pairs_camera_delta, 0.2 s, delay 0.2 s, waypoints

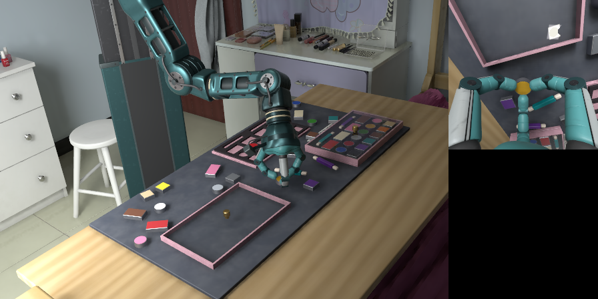R 146 77 1285, 10 87 48, -4 -47 88, 24, tips 0 -21 136, 18 10 136, -17 10 136. Base. Camera 730, -10 -88 -47

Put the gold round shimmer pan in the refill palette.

position x=-1 y=-18 z=+13 rotation rx=-0.2 ry=+0.6 rz=+0.2 grip=-15 thumb thumb_x=+0 thumb_y=+4 thumb_z=-2 index index_x=-5 index_y=-5 index_z=-4 middle middle_x=+5 middle_y=-4 middle_z=-3 | base forward=+0 left=+0 turn_left=+0.0
